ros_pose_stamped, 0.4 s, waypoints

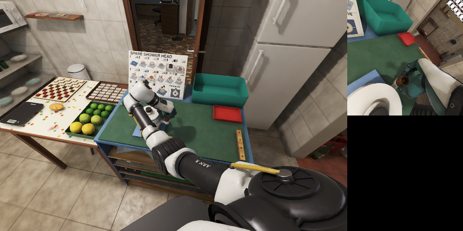R 544 -263 123, 0 0 -100, -33 -94 0, 25, tips 15 26 124, 24 66 125, 6 66 126, -10 42 57, -21 41 52. Base. Camera 64 -41 701, 59 -33 -74, -48 -87 0
pose: {position: {x: 0.5441, y: -0.2634, z: 0.1234}, orientation: {x: -0.986, y: 0.168, z: 0.001, w: 0.002}}
gripper: {position: 0.0249}
thumb: {thumb_x: 0.0155, thumb_y: 0.0264, thumb_z: 0.1243}
index: {index_x: 0.0238, index_y: 0.0664, index_z: 0.1254}
middle: {middle_x: 0.0059, middle_y: 0.0661, middle_z: 0.1257}
ring: {ring_x: -0.0102, ring_y: 0.0419, ring_z: 0.0567}
little: {little_x: -0.0215, little_y: 0.0408, little_z: 0.0516}
base: {forward: 0.0000, left: 0.0000, turn_left: 0.000}

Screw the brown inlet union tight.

pose: {position: {x: 0.5449, y: -0.2627, z: 0.1229}, orientation: {x: -0.996, y: -0.094, z: -0.002, w: 0.005}}
gripper: {position: 0.0365}
thumb: {thumb_x: 0.0158, thumb_y: 0.0192, thumb_z: 0.1246}
index: {index_x: 0.0240, index_y: 0.0730, index_z: 0.1257}
middle: {middle_x: 0.0059, middle_y: 0.0740, middle_z: 0.1260}
ring: {ring_x: -0.0093, ring_y: 0.0408, ring_z: 0.0589}
little: {little_x: -0.0214, little_y: 0.0396, little_z: 0.0528}
